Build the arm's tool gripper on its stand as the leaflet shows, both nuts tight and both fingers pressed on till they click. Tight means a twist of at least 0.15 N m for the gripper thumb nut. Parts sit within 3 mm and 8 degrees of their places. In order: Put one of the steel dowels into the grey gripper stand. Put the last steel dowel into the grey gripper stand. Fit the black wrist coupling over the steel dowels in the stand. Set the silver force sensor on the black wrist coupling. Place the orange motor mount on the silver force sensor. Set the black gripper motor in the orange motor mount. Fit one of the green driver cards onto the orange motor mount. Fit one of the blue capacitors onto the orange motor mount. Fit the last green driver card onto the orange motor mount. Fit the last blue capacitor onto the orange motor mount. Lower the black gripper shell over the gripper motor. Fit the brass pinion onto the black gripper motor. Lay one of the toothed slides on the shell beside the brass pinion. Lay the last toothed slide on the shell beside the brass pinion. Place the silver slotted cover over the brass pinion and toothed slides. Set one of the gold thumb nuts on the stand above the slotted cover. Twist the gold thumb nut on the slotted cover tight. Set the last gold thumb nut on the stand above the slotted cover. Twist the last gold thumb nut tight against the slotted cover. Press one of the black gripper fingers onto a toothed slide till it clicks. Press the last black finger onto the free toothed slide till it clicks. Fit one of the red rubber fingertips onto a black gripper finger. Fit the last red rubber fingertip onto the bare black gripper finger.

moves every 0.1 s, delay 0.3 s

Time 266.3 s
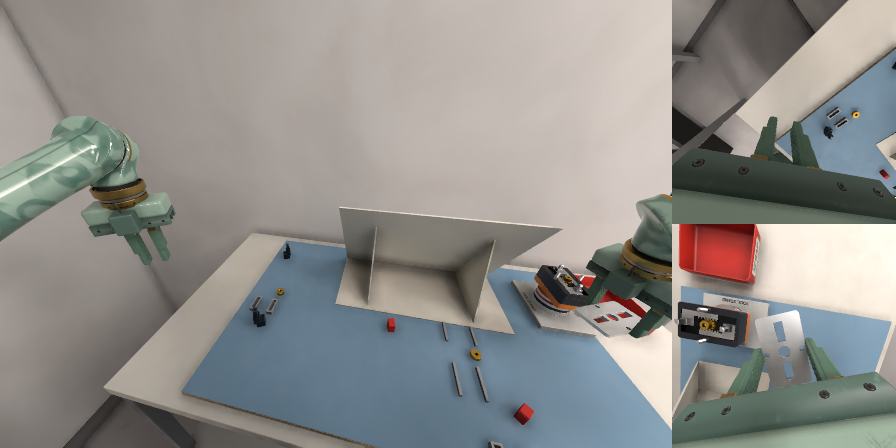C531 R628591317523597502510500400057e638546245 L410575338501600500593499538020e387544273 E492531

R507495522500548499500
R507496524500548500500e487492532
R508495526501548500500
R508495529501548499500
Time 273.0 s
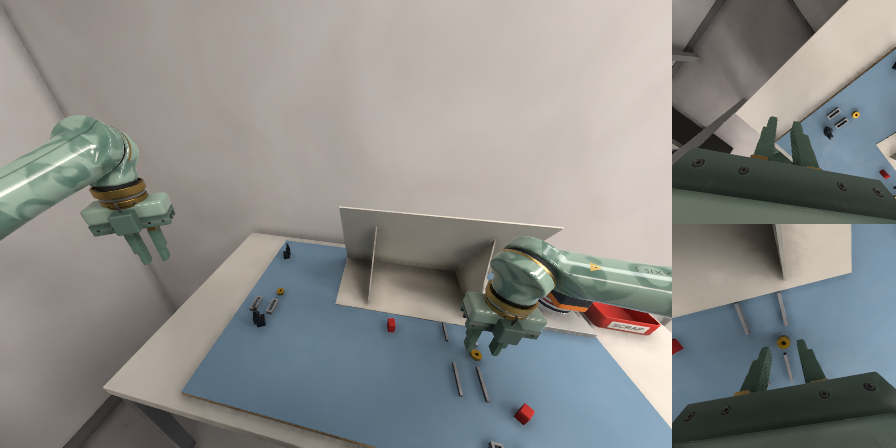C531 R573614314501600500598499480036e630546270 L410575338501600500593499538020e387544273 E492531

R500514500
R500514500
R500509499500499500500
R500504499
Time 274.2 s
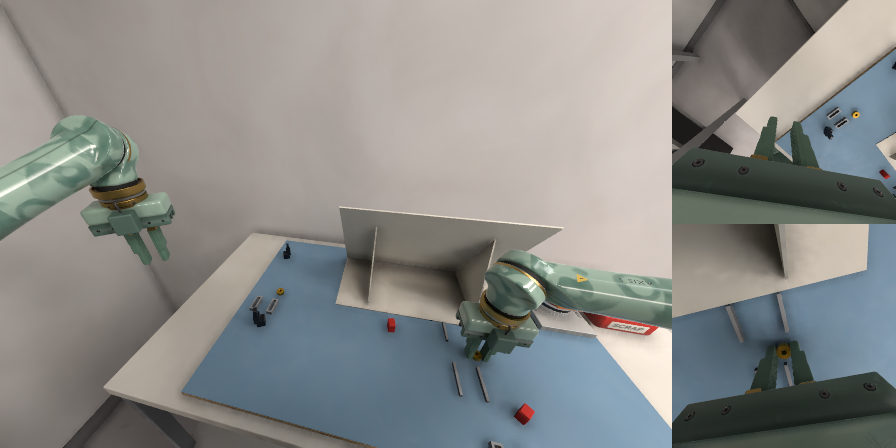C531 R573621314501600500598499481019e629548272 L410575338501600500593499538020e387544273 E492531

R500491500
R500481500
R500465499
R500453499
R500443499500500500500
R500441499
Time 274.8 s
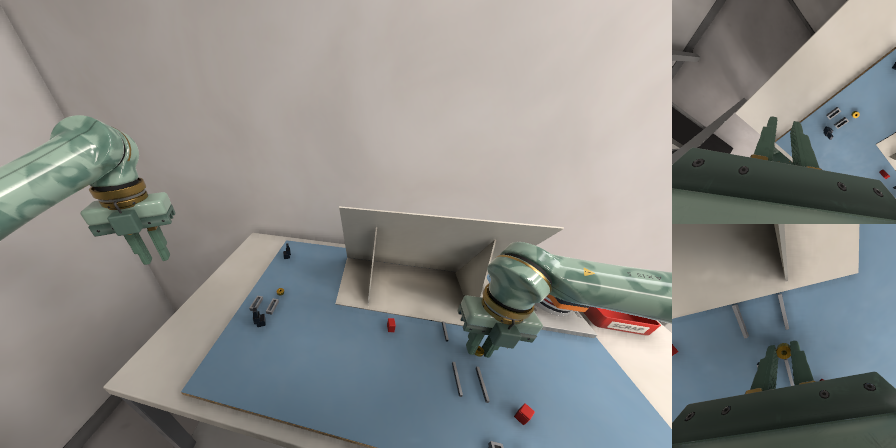C531 R573615315501600500598499481019e629547271 L410575338501600500593499538020e387544273 E492531

R502443499
R506450499499499500500
R516465499499496500500
R527480499500493500500
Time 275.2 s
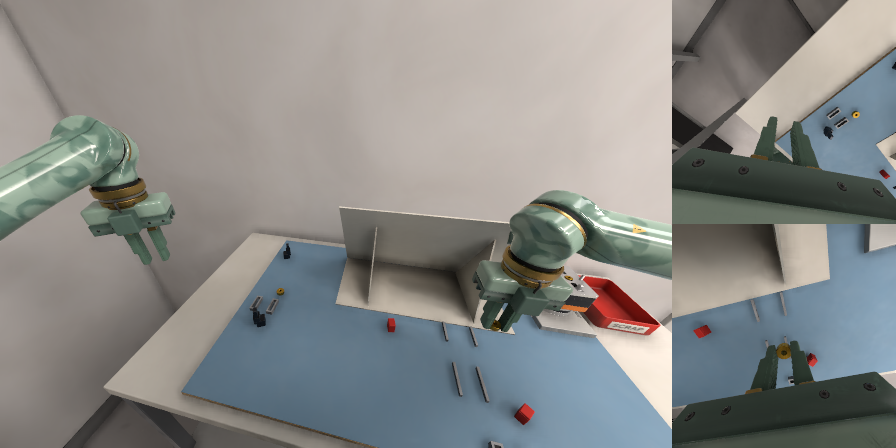C531 R573592315500600501598500480019e630542269 L410575338501600500593499538020e387544273 E492531

R540493501500491500500
R549499504500489499500
R553501510500488499500
R555501516500488499500
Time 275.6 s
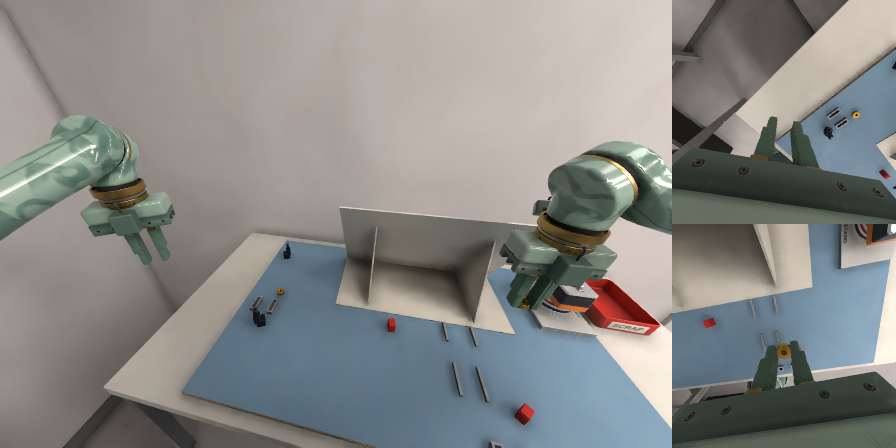C531 R582579315500600500599500487019e632538265 L410575338501600500593499538020e387544273 E492531

R557502522500488499500
R559502527500487499500
R559503533501487499500
R559505537501488499500e492490520 Le500499500
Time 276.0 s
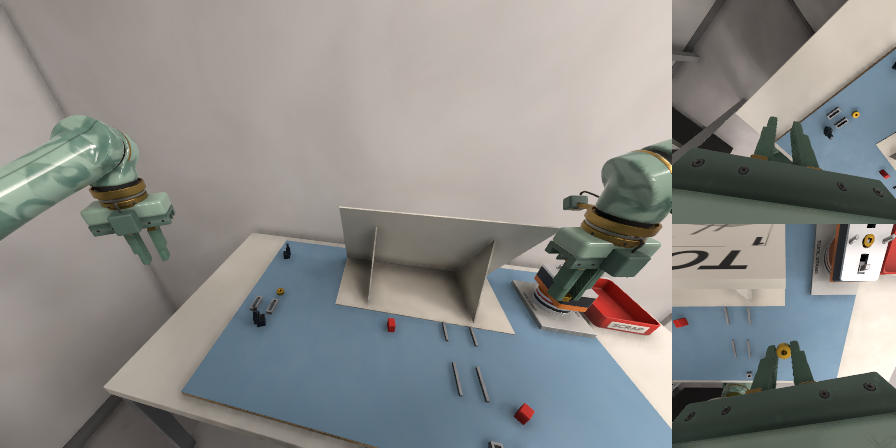C531 R604580320500600500600500504019e635541257 L410575338501600500593499538020e387544273 E492531

R557512539501489499500
R552518539501490498500
R538521530501493498500
R523516520501495498500
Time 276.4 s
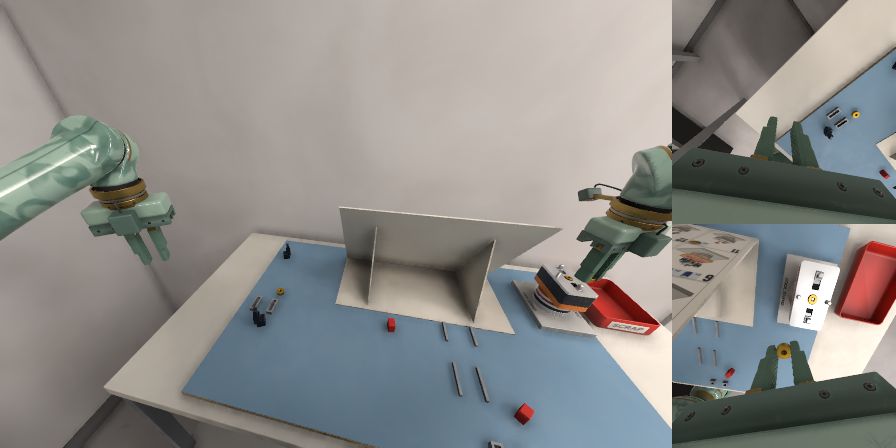C531 R628582334500600499598501522019e634540261 L410575338501600500593499538020e387544273 E492531

R511508510
R504502503
hold
hold
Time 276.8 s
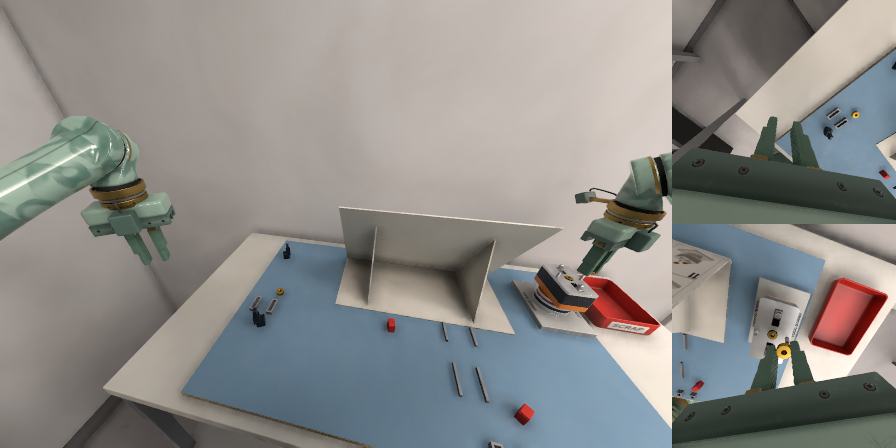C531 R642589344501600498595500531019e628538273 L410575338501600500593499538020e387544273 E492531

R500500500
R500502500
R500503500
R500503500
R500502500
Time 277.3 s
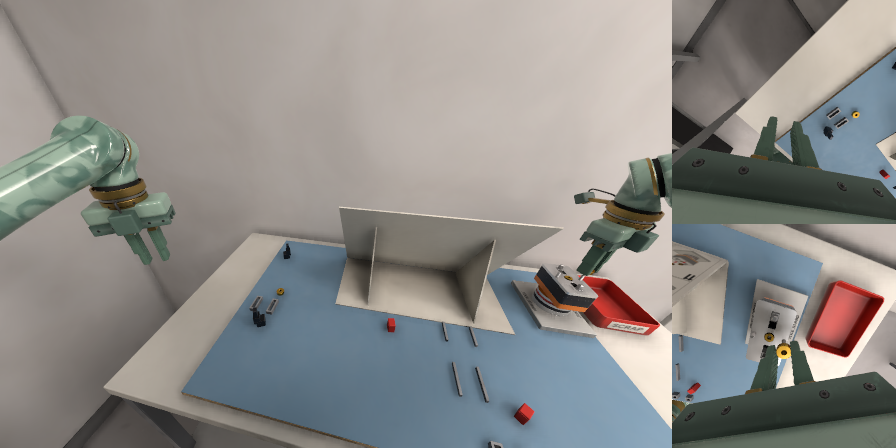C531 R642590345501600499595499532019e627538274 L410575338501600500593499538020e387544273 E492531

R500502499
R500502499
R500502499
R500502500
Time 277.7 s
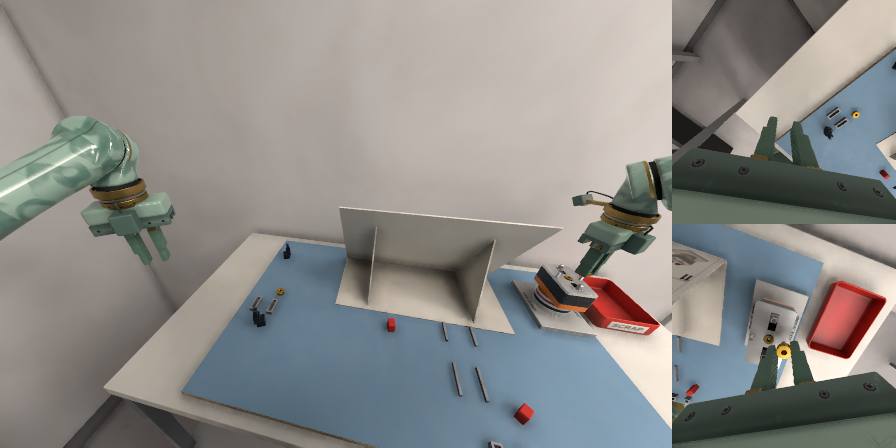C531 R642591345501600499595499532019e627539274 L410575338501600500593499538020e387544273 E492531

R500503500
R499504500
R500504499
R500503499
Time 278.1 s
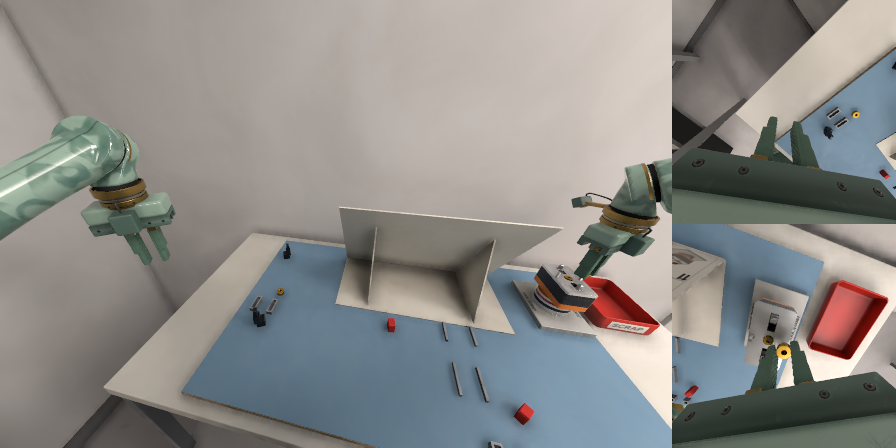C531 R642592345501600499595499532019e627539274 L410575338501600500593499538020e387544273 E492531

hold
hold
R500501500500522500500
R500501500500544500500
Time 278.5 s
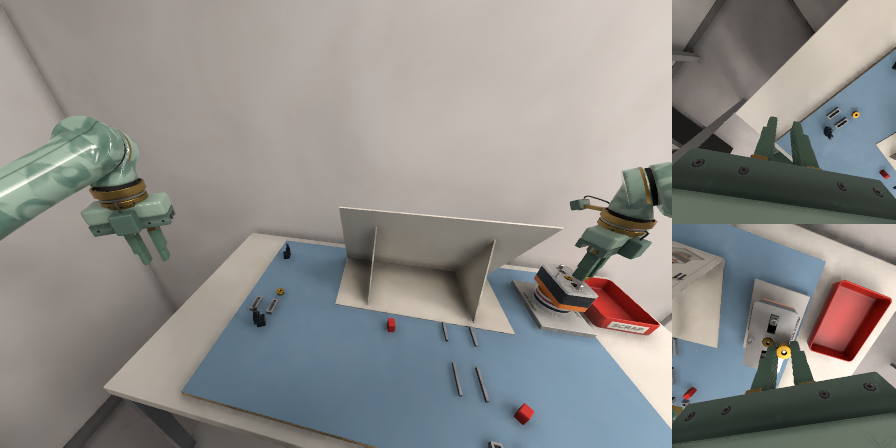C531 R642594345501600499595499532019e628540274 L410575338501600500593499538020e387544273 E492531

R500501500500554500500
R500501500500555500500
R500501500500556499500
R500501500500556499500
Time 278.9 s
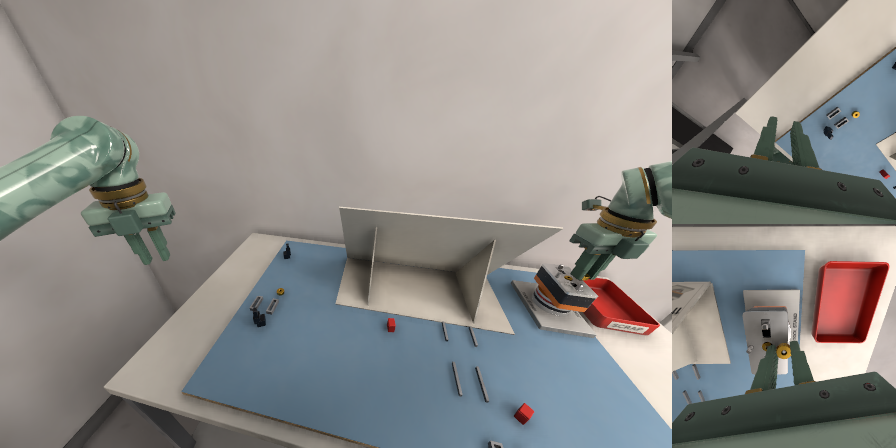C531 R642594345501600499600499493019e627540274 L410575338501600500593499538020e387544273 E492531

R500500500500556500500
R500500500500555500500
R500500500500555499500
R500500500500553499500
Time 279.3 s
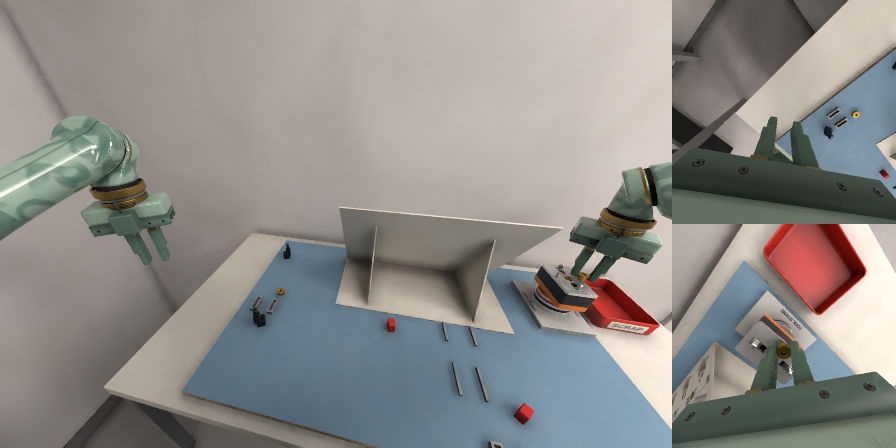C531 R642594345501600499564498423019e628542274 L410575338501600500593499538020e387544273 E492531

R500500500500541500500
R500500500500527500500
R500500500500520500500
R500500500500518500500
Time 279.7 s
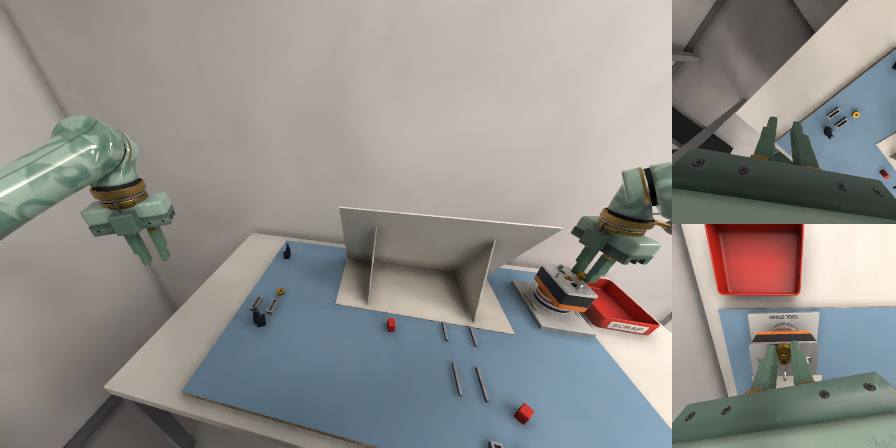C531 R642594345501600499493499400019e628543274 L410575338501600500593499538020e387544273 E492531

R500500501500518500500
R500500501500521500500
R500500501501533499500
R500500501501546499500
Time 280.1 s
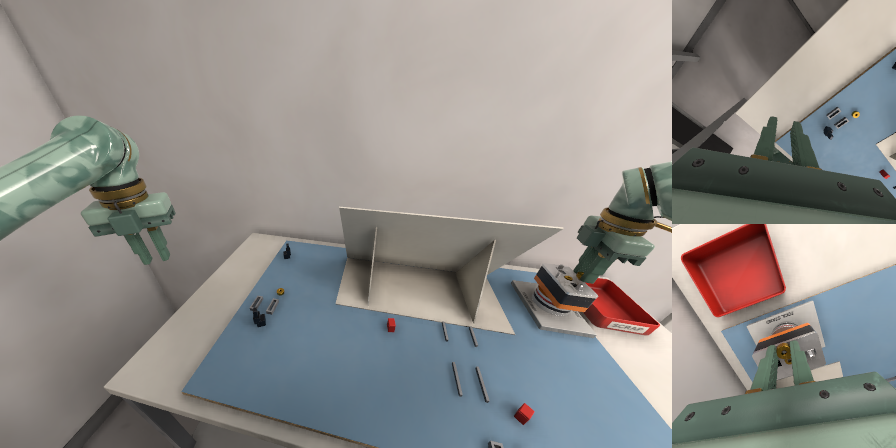C531 R642594345501600498465499407019e628543274 L410575338501600500593499538020e387544273 E492531

R500500501500553500500
R500500501500555500500
R500500501501555499500e501498500
R500500501501555499500
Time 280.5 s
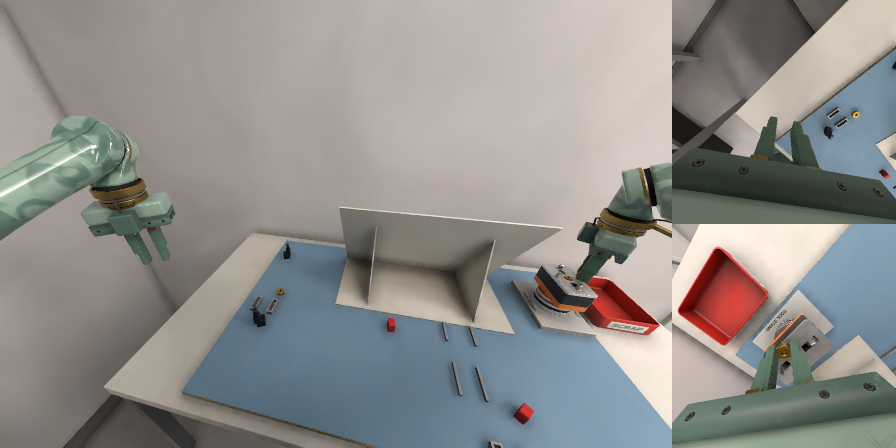C531 R642594345501600499422500438019e628544274 L410575338501600500593499538020e387544273 E492531

R500500501501555499500
R500500501500551500500
R500500500500500500500
hold
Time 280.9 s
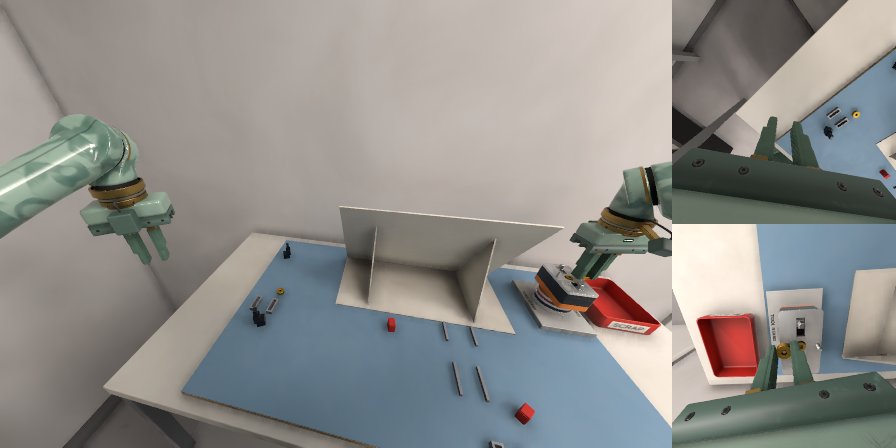C531 R642594345501600499401501513019e628543274 L410574338501600500593499538020e387544273 E492531

hold
hold
hold
R500500500500500500514
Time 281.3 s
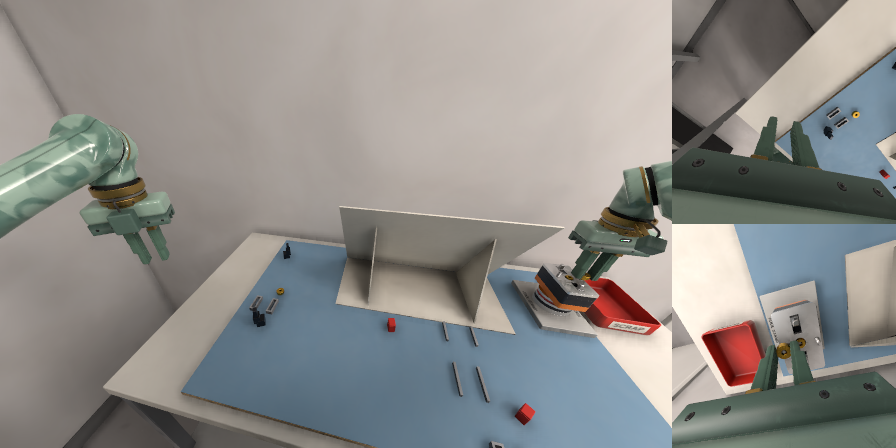C531 R642594345501600498403502522019e628544274 L410574338501600500593499538020e387543273 E492531

R500500500500500500507
hold
hold
hold
R500499499500487500500
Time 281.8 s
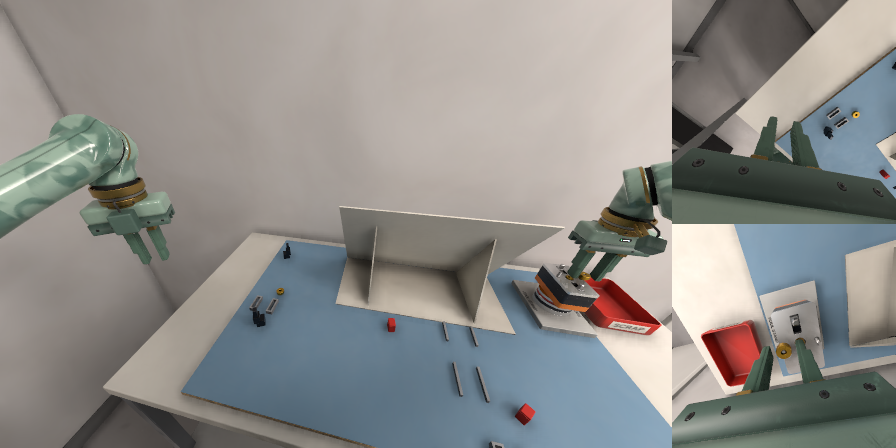C531 R642594345501600498403501522028e628544274 L410574338501600500593499538020e387543273 E492531

R500499499500466500500
R500499499500451500500
R500500500500446501500
R500500500500446501500
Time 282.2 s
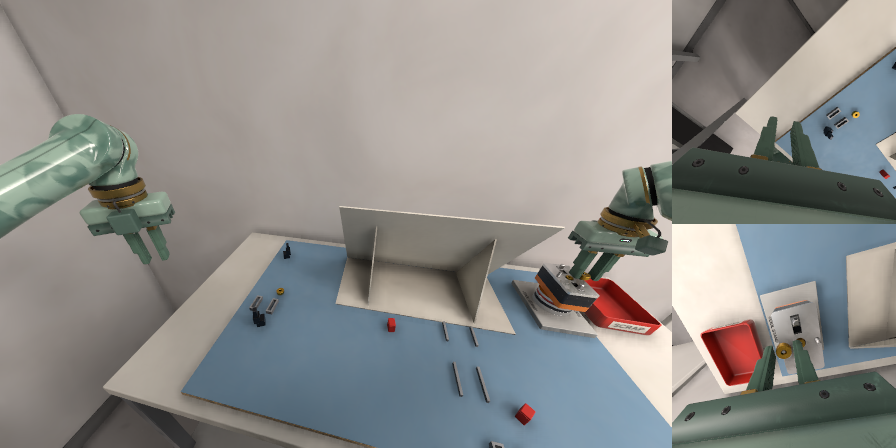C531 R642594345501600498401502516026e628544274 L410574338501600500593499538020e387543273 E492531

R500500500500447500500
R500499499500447500500
R500499499500446500500
R500499499500446501500
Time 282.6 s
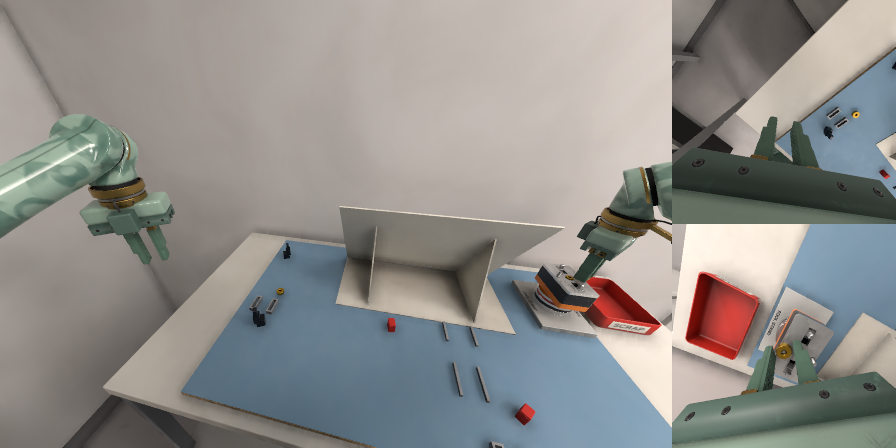C531 R642594345501600499416500445026e628543274 L410574338501600500593499538020e387543273 E492531

R500500499500447500500
R500500500500447500500
R500499500500447500500
R500499500499447501500
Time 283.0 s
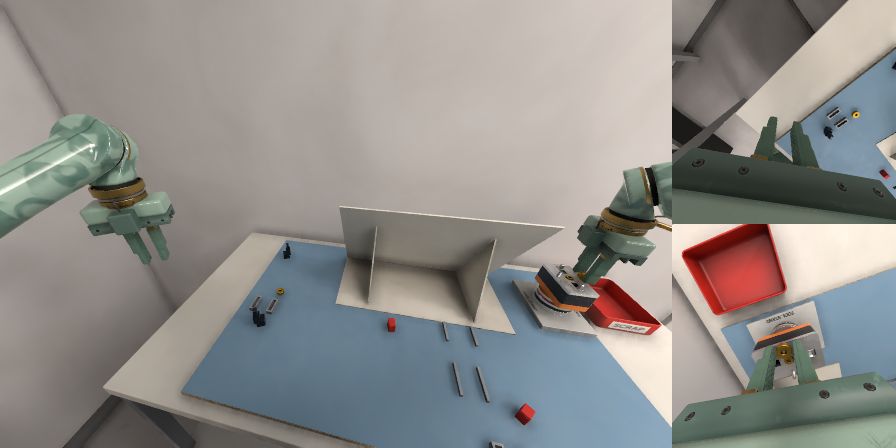C531 R642594345501600499479499402026e628542274 L410574338501600500593499538020e387543273 E492531

R500499499500446501500
R500500499500446500500e501494499
R500500499500447500500
R500499500500447501500
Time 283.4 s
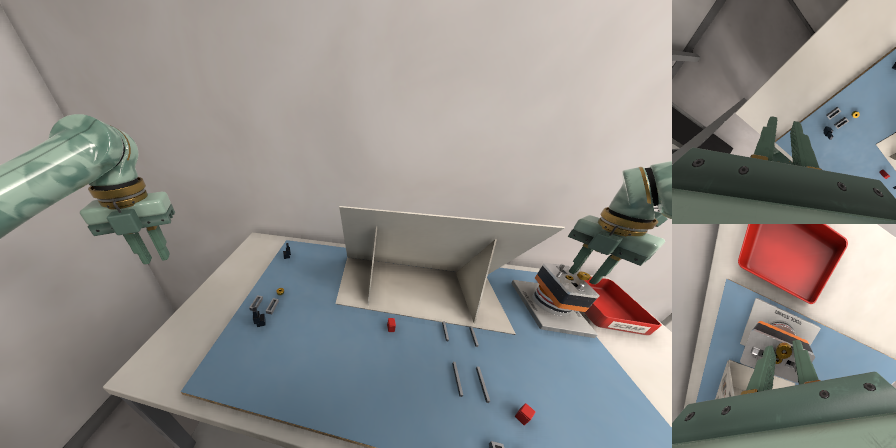C531 R642594345501600498553498415026e628542274 L410574338501600500593499538020e387543273 E492531

R500499500500446501500
R500499499500446500500
R499499499500447500500
R500500499500447501500
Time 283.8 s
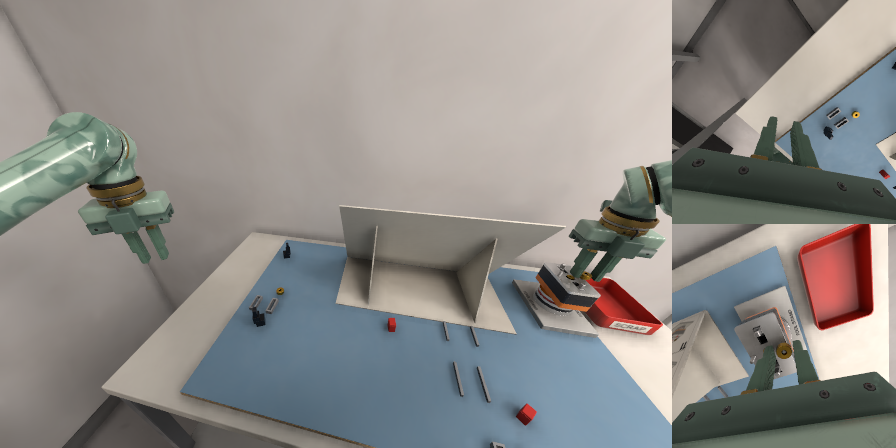C531 R642593344501600498597498477026e628539273 L410574337501600500593499538020e387543273 E492531

R500500500500446501500
R500500500500447501500
R500499500500447500500
R500499499500446500500
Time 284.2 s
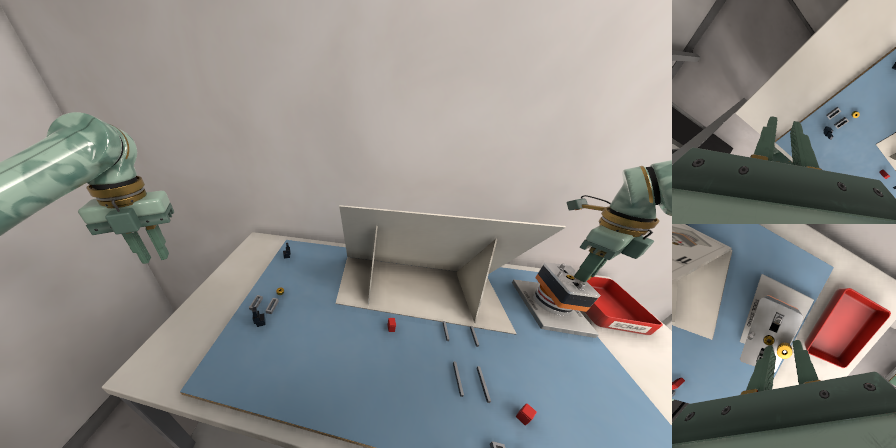C531 R642593344501600499585500552026e628539273 L410574337501600500593499538020e387543273 E492531

R500499499500446501500
R500500499500447501500
R500500500500447500474
R500499500500474500500
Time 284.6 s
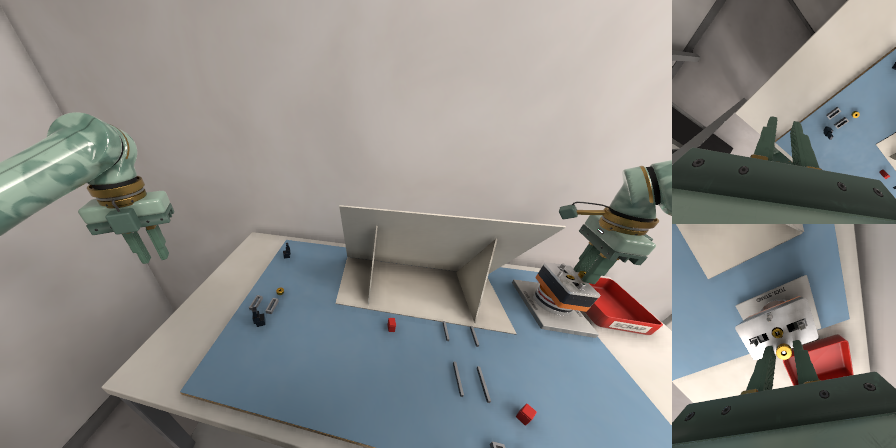C531 R642593344502600499524501597026e628538273 L410574337501600500593499538020e387543273 E492531

R500499499500516500500
R500499499500546500500
R500499499500555500500
R500499499500556499500e500498501
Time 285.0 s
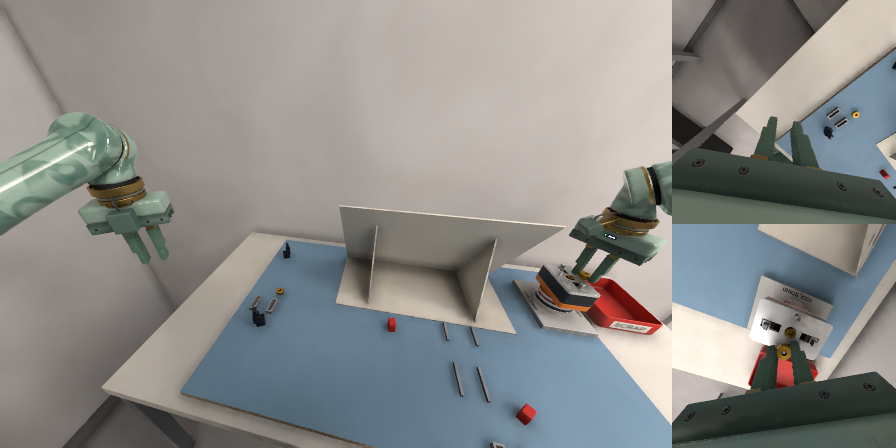C531 R642593344501600499462502592019e628538273 L410574337501600500593499538020e387543273 E492531

R500499499500556499500
R500499499500556499500
R500499499500556500500
R500499499500556500500
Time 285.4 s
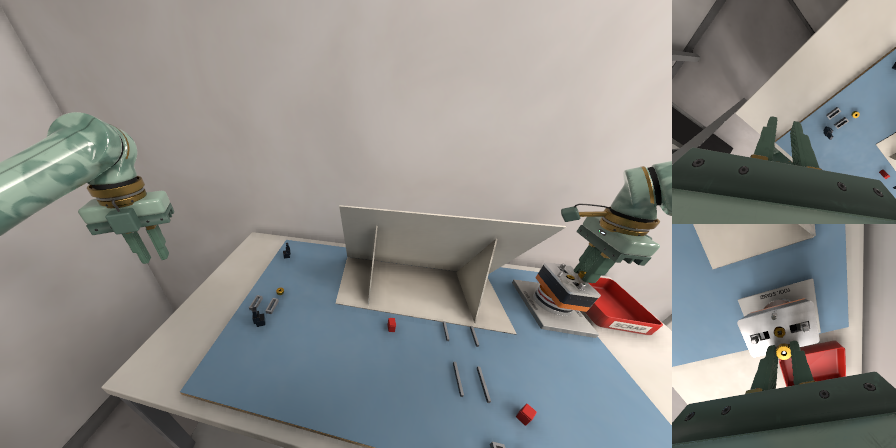C531 R642593344501600499532501595019e628538273 L410574337501600500593499538020e387543273 E492531

R500499499500555499500
R500499499500555499500
R500499499500556499500
R500499499500556499500
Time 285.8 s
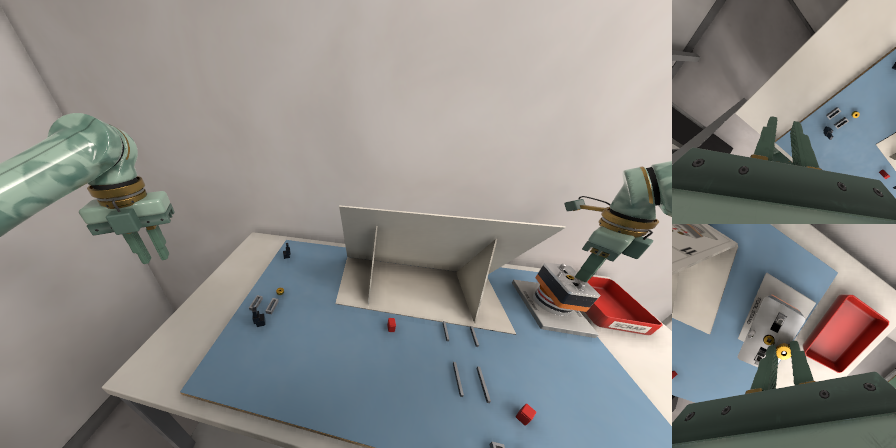C531 R642594344501600499591500542019e628539273 L410574337501600500593499538020e387543273 E492531

R500499499500555499500
R500499499500556499500
R499499499500556499500
R499499499500555499500
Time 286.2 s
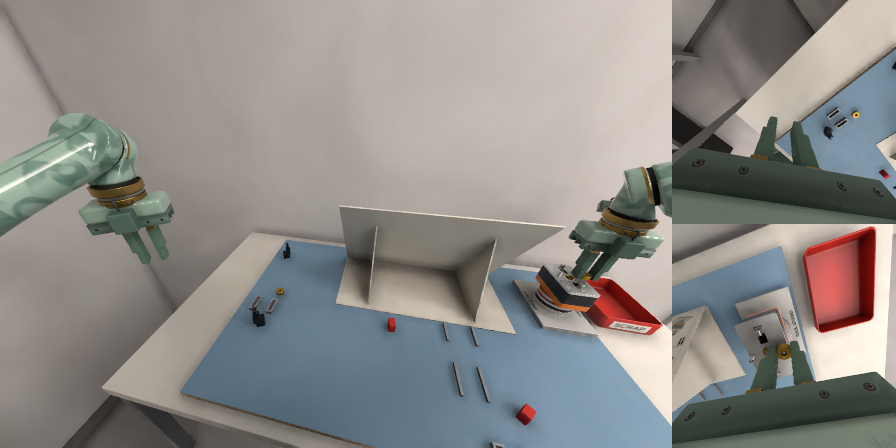C531 R642594344501600499593499464019e628540273 L410574337501600500593499538020e387543273 E492531

R499499499500555500500
R499499499500556500500
R500499499500556500500
R500499499500556500500
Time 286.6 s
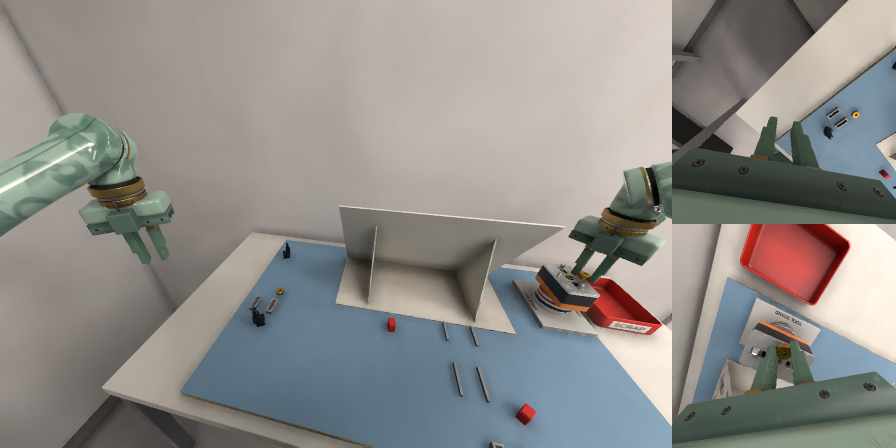C531 R642594344502600499538498408019e628541273 L410574337501600500593499538020e387543273 E492531

R500499499500556499500e500498500
R499499500500555499500
R500499500500556500500
R500499500500556500500
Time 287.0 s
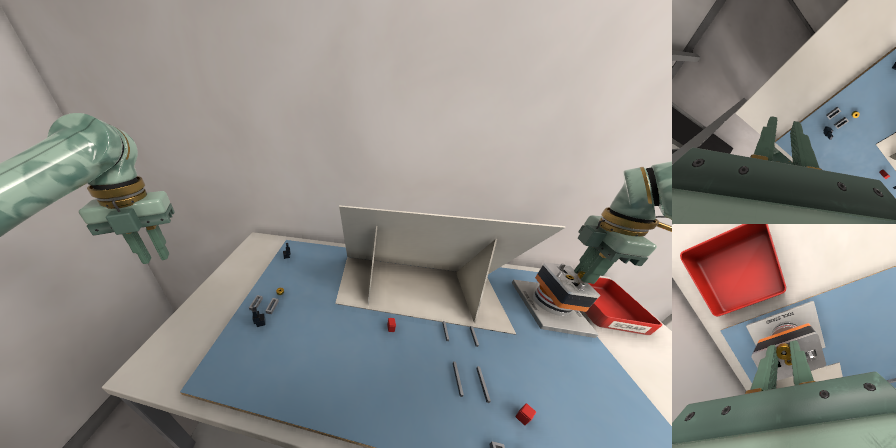C531 R642594344501600499459499409019e628543274 L410574337501600500593499538020e387543273 E492531

R500499500501556499500
R500499500501555499500
R500499500500555499500
R500499500500542500500
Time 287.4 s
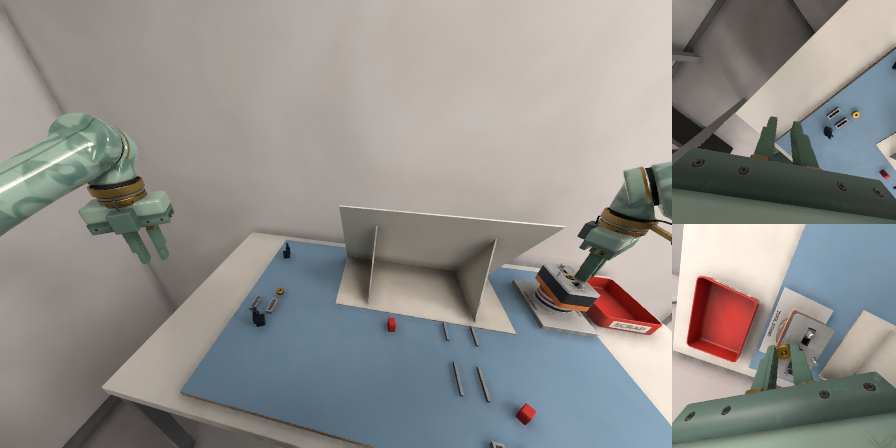C531 R642594344501600498406500467019e628543274 L410574337501600500593499538020e387543273 E492531

R500499500501521500500
hold
R500499500500500500500
hold
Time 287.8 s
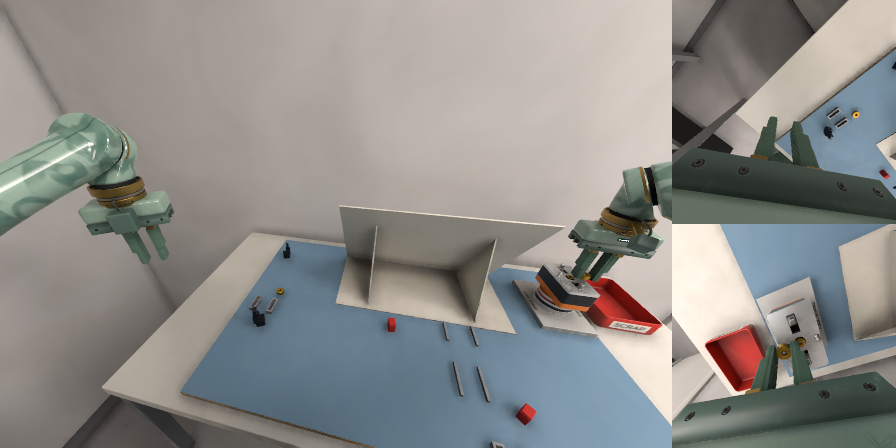C531 R642594344501600498408502538019e628544274 L410574337501600500593499538020e387543273 E492531

hold
R500499500500500500515
R500499500500500500507
hold
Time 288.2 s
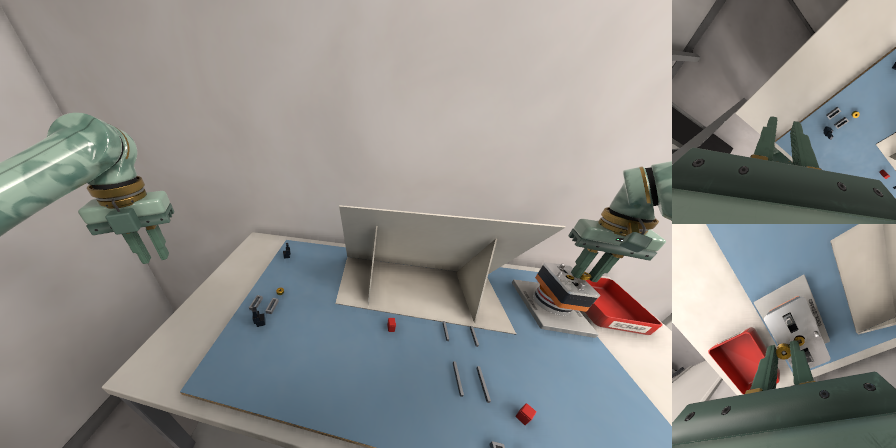C531 R642594344501600498409502542019e628544274 L410574337501600500593499538020e387543273 E492531

R500499499
hold
R500499499500486500500
R500500499500464500500
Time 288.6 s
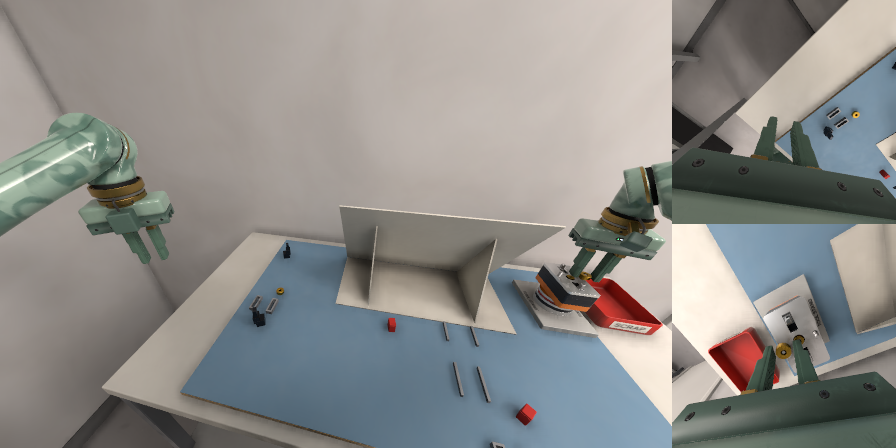C531 R642594344501600498410502543026e628544274 L410574337501600500593499538020e387543273 E492531

R500500499500449500500
R500499500500445500500
R500499500500445501500
R500500499500444501500
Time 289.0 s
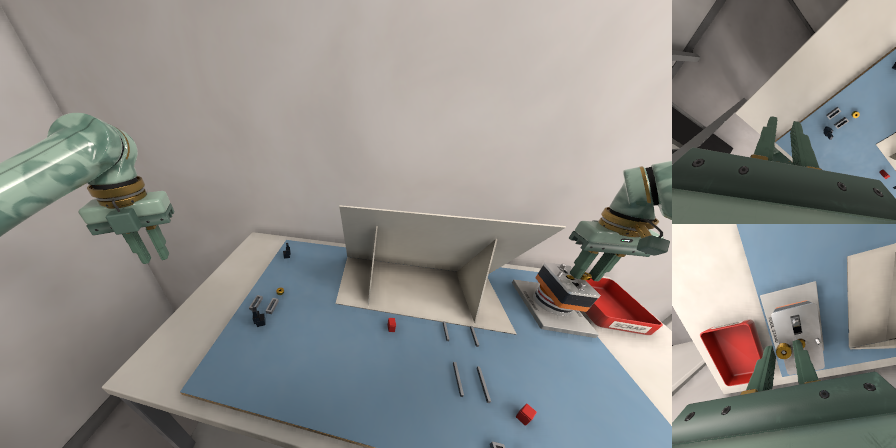C531 R642594344501600498401502510026e628544274 L410574337501600500593499538020e387543273 E492531

R500500499500444500500
R500499499500444500500
R500499500500444501500
R500500500500445501500
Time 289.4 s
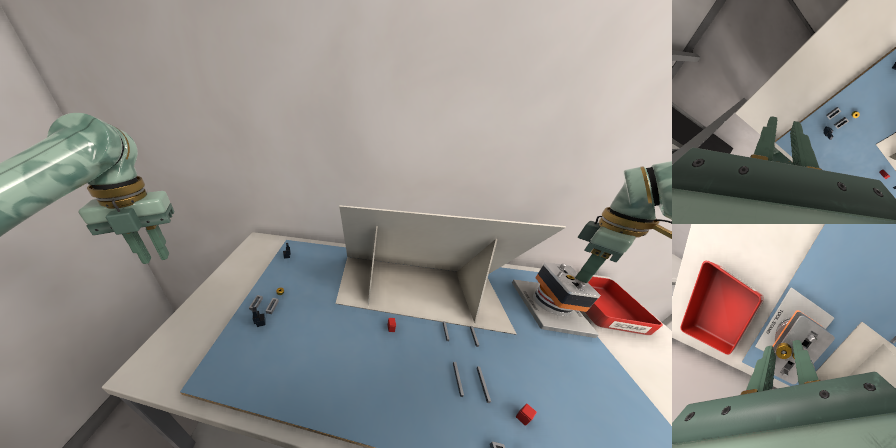C531 R642594344501600499424500436026e628543274 L410574337501600500593499538020e387543273 E492531

R500500500500445500500e500494500
R500499499500444500500
R500498499500444500500
R500499499500444501500
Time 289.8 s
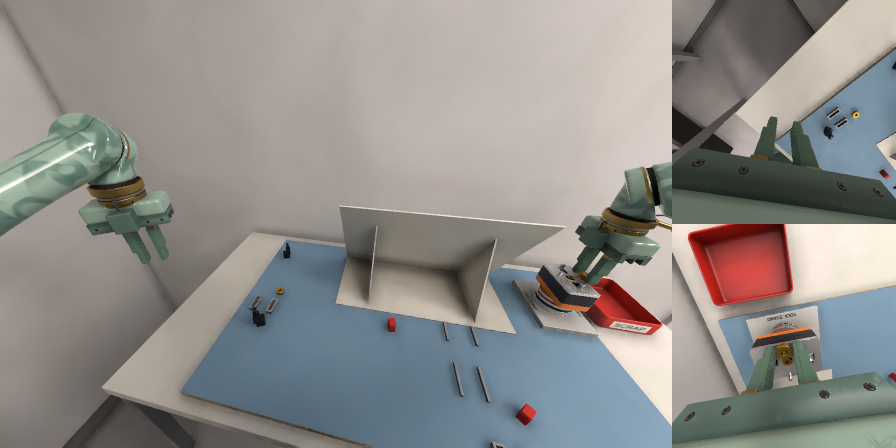C531 R642594344501600499494499400026e628542274 L410574337501600500593499538020e387543273 E492531

R500500499500445501500
R500500500500445500500
R500500500500444500500
R500499500500444501500
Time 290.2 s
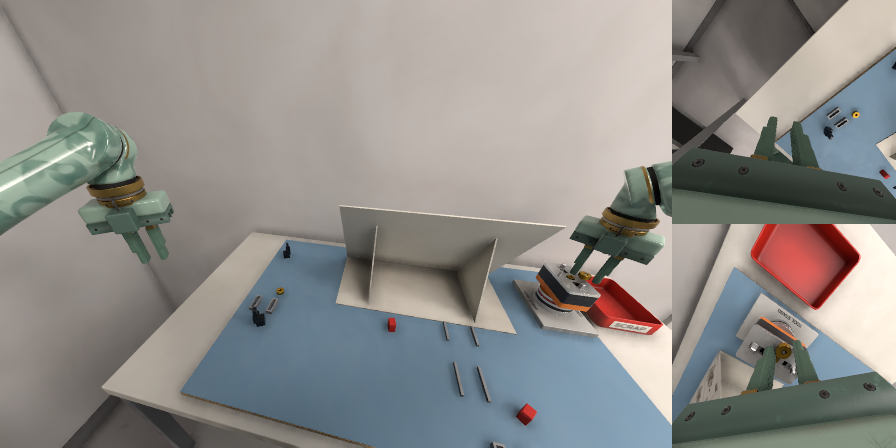C531 R642593344501600498568498427026e628540273 L410573337501600500593499538020e387543273 E492531

R500499499500445501500
R500500499500445500500
R500500499500444500500
R500499500500444501500
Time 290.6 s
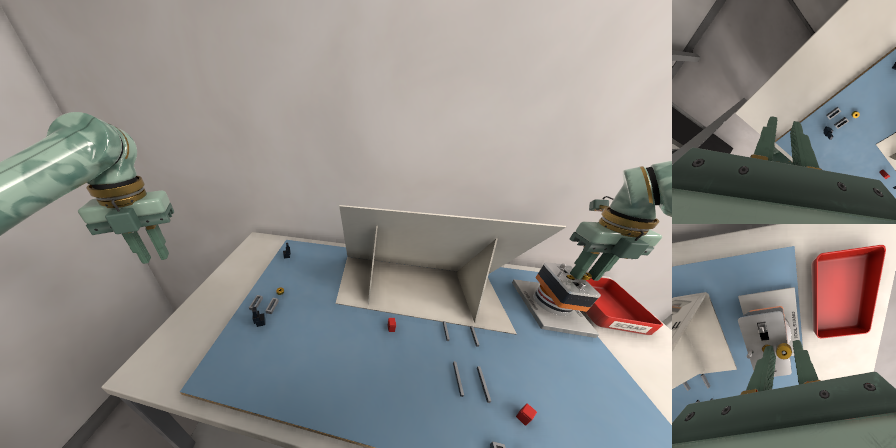C531 R642593344501600498600499498026e628540274 L410573337501600500593499538020e387543273 E492531

R500499500500445501500
R499499500500445501500
R499499499500444501500
R500500499500444500500
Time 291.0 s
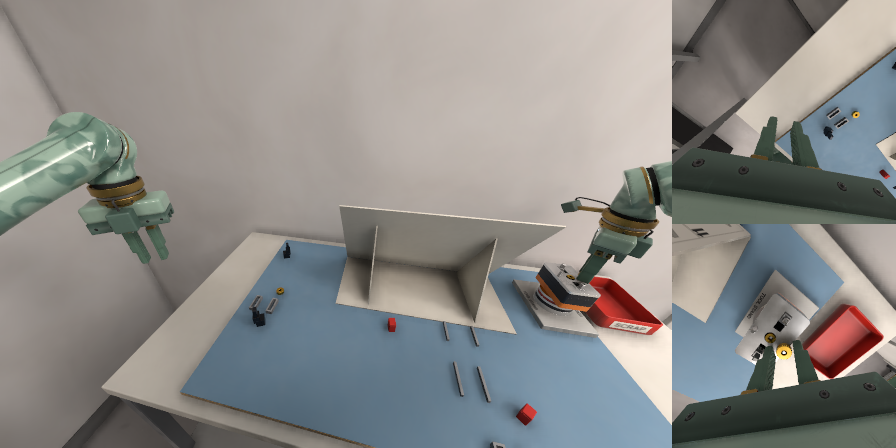C531 R642593344501600499570500571026e628539273 L410573337501600500593499538020e387543273 E492531

R501500499500444500500e500495500
R500499500500445501474
R499499500500472501500
R500500499500516500500
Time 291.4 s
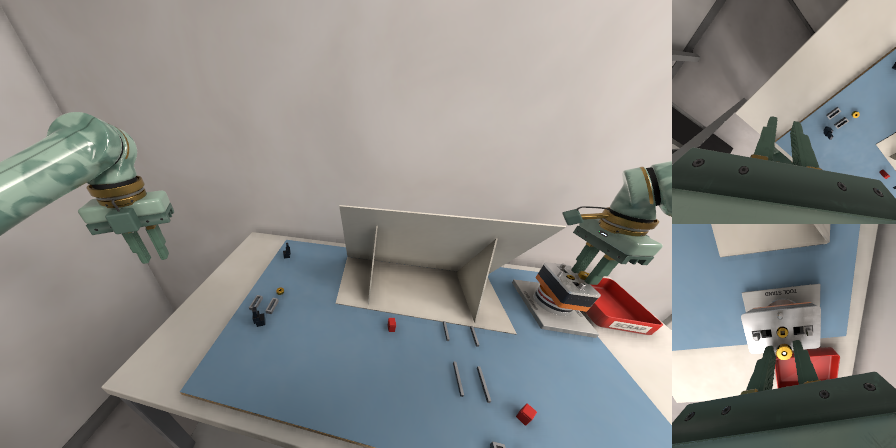C531 R642594344502600499497501600026e628539273 L410573337501600500593499538020e387543273 E492531

R500500499500546499500
R500500499500555499500
R500500499500556500500
R500500499500555500500
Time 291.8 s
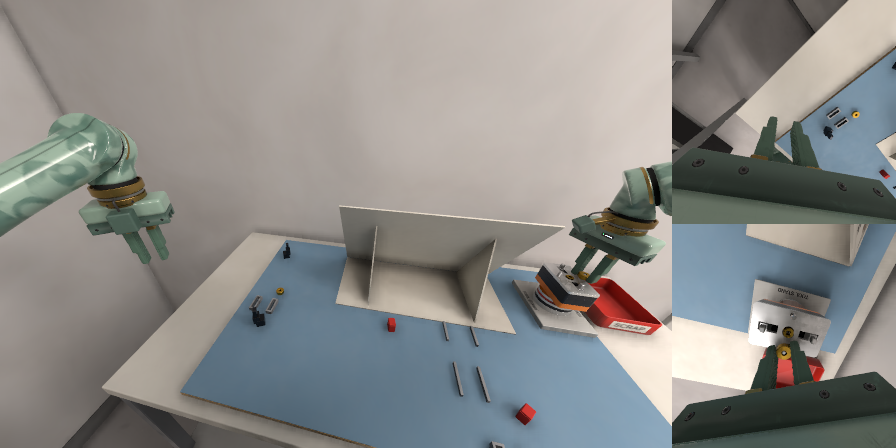C531 R642594344501600499482501598019e628538273 L410574337501600500593499538020e387543273 E492531

R500500499500555500500
R500500499500556499500
R500500499500556499500
R500500499500556499500
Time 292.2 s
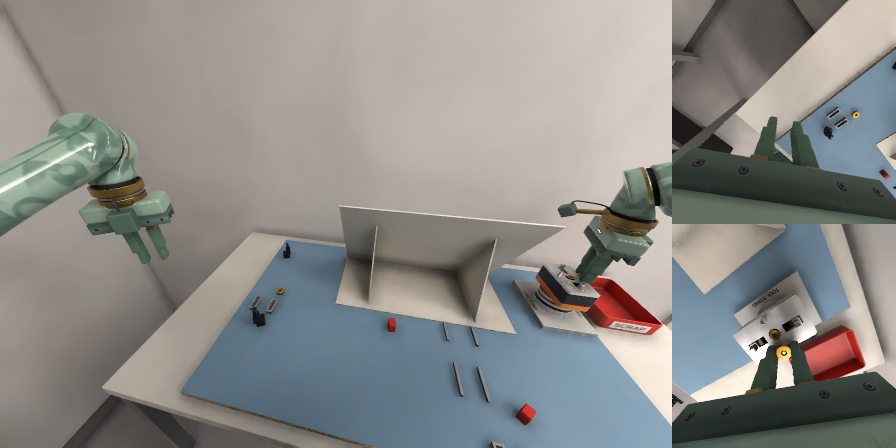C531 R642594344501600499558500581019e628539273 L410574337501600500593499538020e387543273 E492531

R500500499500556500500
R500500499500555500500
R500500499500555499500
R500500499500556499500
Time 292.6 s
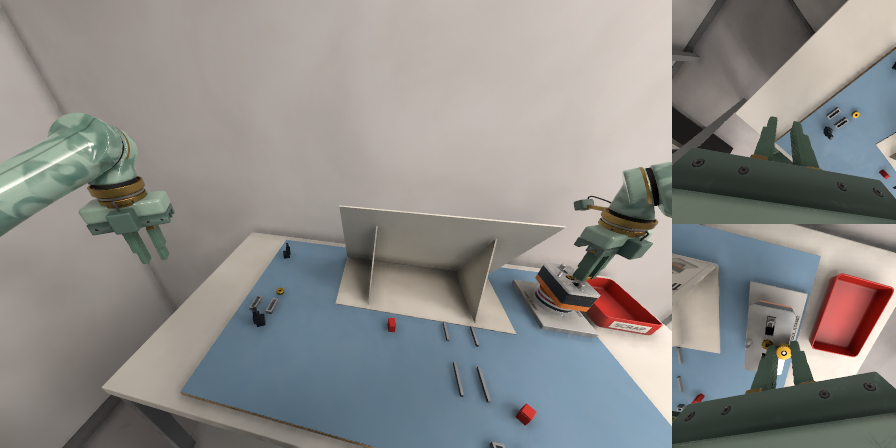C531 R642594344501600498599499513019e628540274 L410574337501600500593499538020e387543273 E492531

R500500499500556499500e500499500
R500500499500556499500
R500500499500555499500
R500500499500556500500
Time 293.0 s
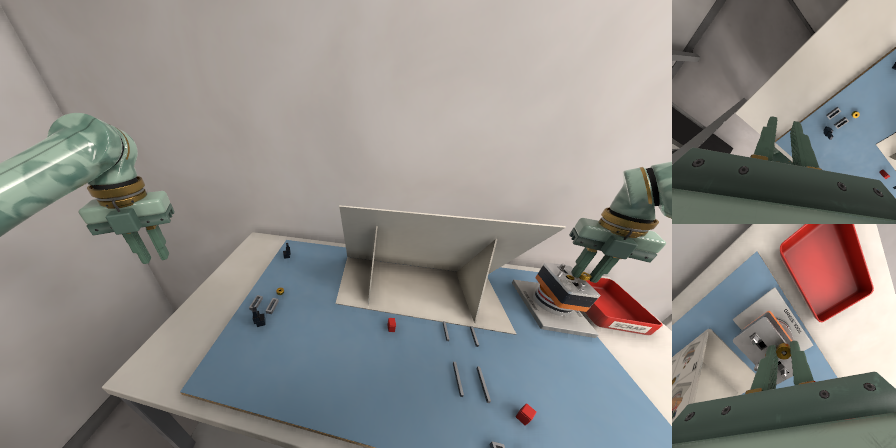C531 R642594345501600499578498437019e628541274 L410574337501600500593499538020e387543273 E492531

R499499499500556500500
R500499499500556500500
R500499499500555500500
R500499499500555499500
